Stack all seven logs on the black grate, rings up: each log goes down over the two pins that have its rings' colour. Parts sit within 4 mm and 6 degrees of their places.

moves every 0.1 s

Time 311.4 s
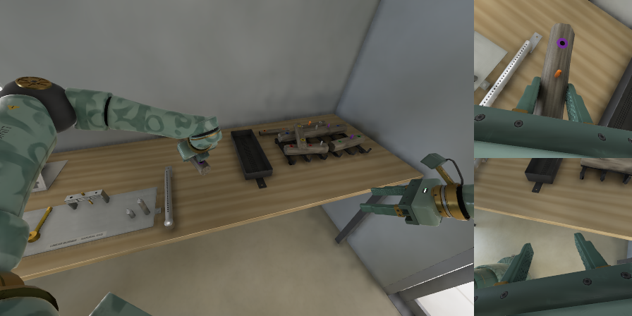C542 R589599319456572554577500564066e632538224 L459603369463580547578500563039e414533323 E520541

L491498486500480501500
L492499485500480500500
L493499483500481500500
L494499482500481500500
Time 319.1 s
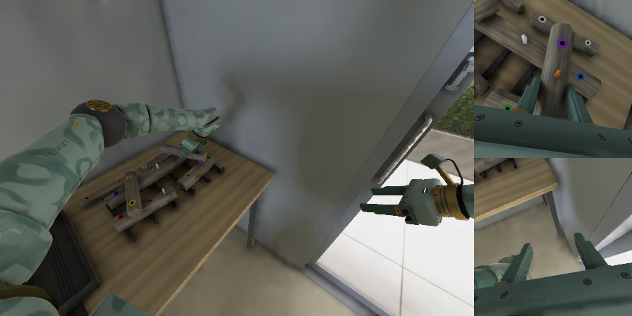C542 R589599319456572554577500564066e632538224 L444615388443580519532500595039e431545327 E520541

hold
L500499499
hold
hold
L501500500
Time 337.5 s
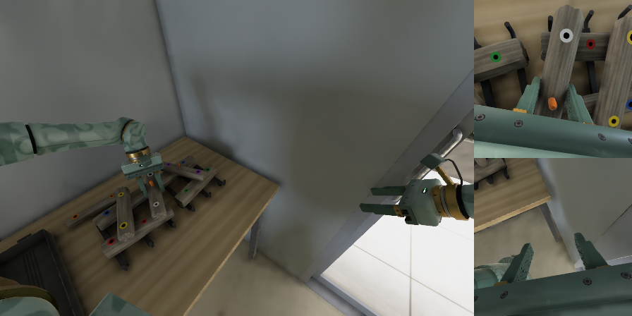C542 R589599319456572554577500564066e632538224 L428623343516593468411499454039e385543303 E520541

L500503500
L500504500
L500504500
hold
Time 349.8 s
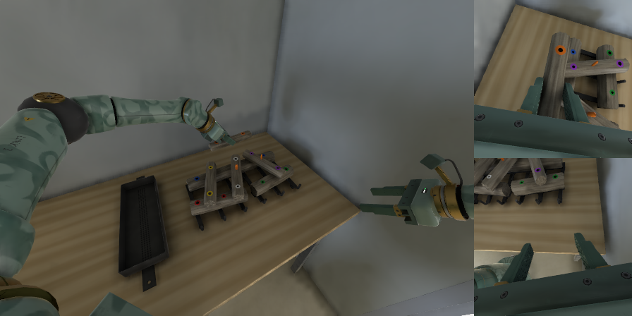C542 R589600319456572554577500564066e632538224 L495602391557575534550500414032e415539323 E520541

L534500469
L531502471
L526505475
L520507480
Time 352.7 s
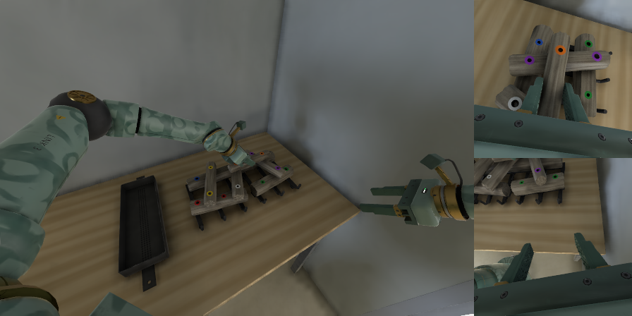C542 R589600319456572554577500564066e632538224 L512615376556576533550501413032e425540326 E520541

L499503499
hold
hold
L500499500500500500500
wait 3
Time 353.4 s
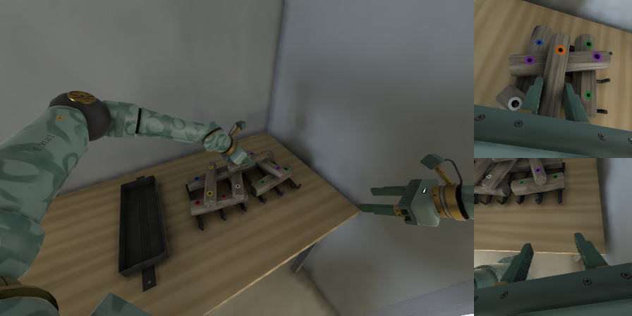C542 R589600319456572554577500564066e632538224 L512615376557576533550501413032e425540326 E520541

L500500499500500500515
hold
hold
hold
L499499500
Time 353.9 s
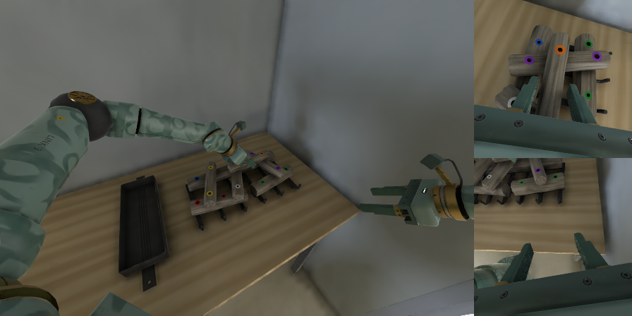C542 R589600319456572554577500564066e632538224 L512615376557576533550501413047e425540326 E520541

L499490500
L499476499
L497462498
L492453497
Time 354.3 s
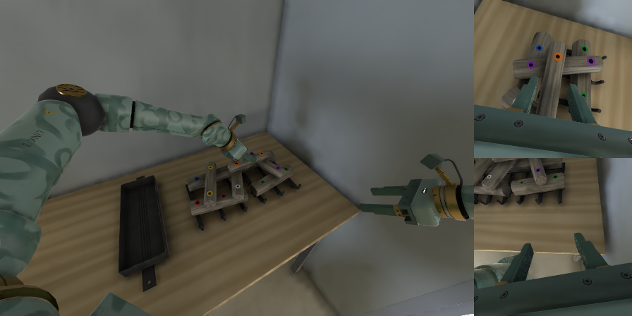C542 R589600319456572554577500564066e632538224 L512607376557575533550501413047e423536325 E520541

L481453494
L469458490
L460464487e458481480
L457467484500500499540
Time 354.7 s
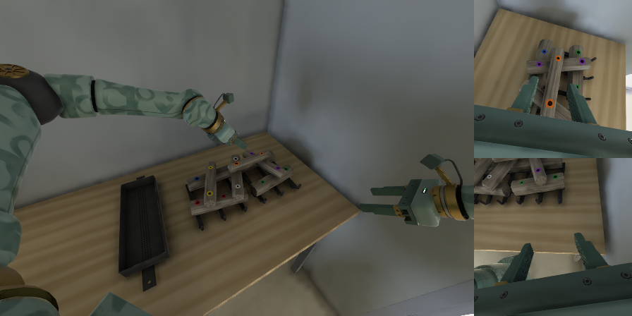C542 R589600319456572554577500564066e632538224 L501589373557575534550501414047e409527320 E520541

L459469482500500499540
L461470480500500500528
L466474481
L474479484499500500500
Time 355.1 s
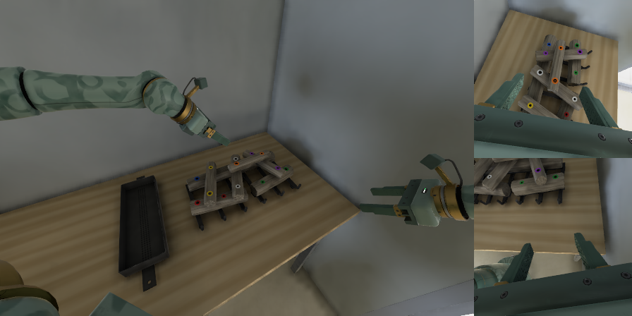C542 R589600319456572554577500564066e632538224 L485577365557574534551501414090e393525309 E520541

L485487490
L494495496
L498499500500500500500
hold
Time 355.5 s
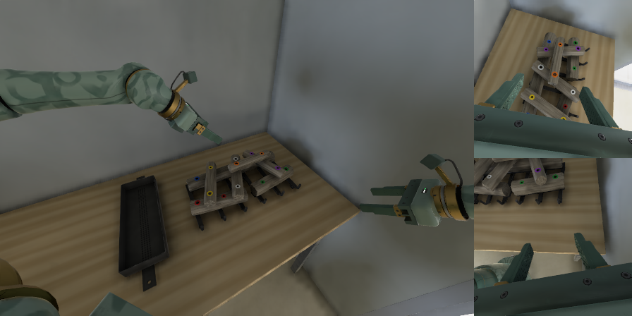C542 R589600319456572554577500564066e632538224 L481573363557575534550500414090e389525305 E520541

hold
L500500499
hold
hold
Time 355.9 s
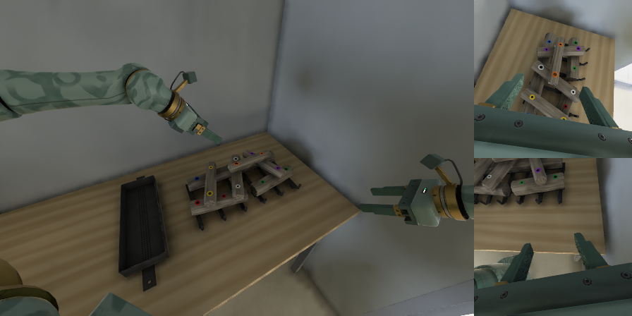C542 R589600319456572554577500564066e632538224 L481573363558575534550500414090e389525305 E520541

hold
hold
hold
hold
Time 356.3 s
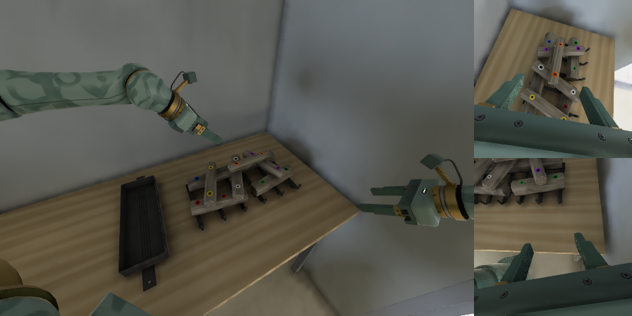C542 R589600319456572554577500564066e632538224 L481574363558575534550500414090e389525305 E520541

done
